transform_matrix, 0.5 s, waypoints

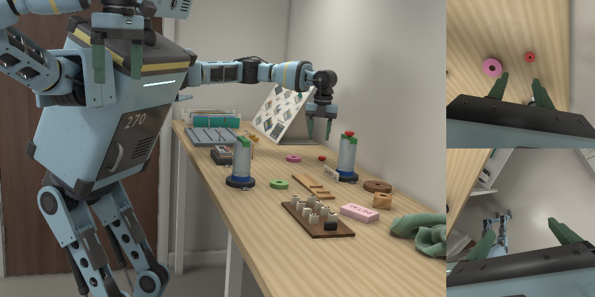R 307 -396 359, 0 0 -100, 0 -100 0, 110. L 527 515 100, 0 -1 -100, 99 14 0, 50. Base. Camera 906 -1196 461, -39 89 -24, 91 42 5
right matrix: 1.000 0.000 0.003 0.307 0.000 -1.000 -0.001 -0.396 0.003 0.001 -1.000 0.359; gripper: 0.110
left matrix: -0.143 0.990 -0.003 0.527 0.990 0.143 -0.010 0.515 -0.010 -0.004 -1.000 0.100; gripper: 0.050
base: 0.000 0.000 0.000

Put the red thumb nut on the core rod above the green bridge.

right matrix: 1.000 0.000 0.003 0.308 0.000 -1.000 -0.001 -0.396 0.003 0.001 -1.000 0.360
left matrix: -0.329 0.944 0.008 0.543 0.944 0.329 -0.007 0.557 -0.009 0.005 -1.000 0.059
